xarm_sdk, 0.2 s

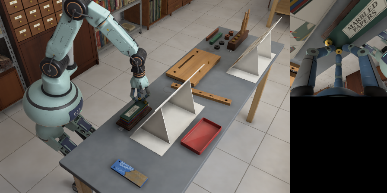R 404 67 74, 0 0 -100, -100 1 0, 24, tips 0 -19 146, 17 10 147, -17 10 147. Base. Camera 812 -952 1004, -27 72 -64, 94 34 -1
arm.set_servo_cartesian([403.8, 66.9, 74.0, -179.7, 0.1, -90.8])
arm.set_gripper_position(142)
arm.move_thumb(0.0, -19.5, 146.2)
arm.move_index(17.4, 10.1, 146.9)
arm.move_middle(-17.5, 10.0, 146.8)
base.move(0.0, 0.0, 0.0)

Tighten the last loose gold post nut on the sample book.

arm.set_servo_cartesian([403.8, 66.9, 74.1, -179.7, 0.1, -90.8])
arm.set_gripper_position(81)
arm.move_thumb(0.0, -15.5, 147.2)
arm.move_index(12.4, 7.1, 147.0)
arm.move_middle(-12.5, 7.0, 146.8)
base.move(-0.3, -0.1, 0.0)
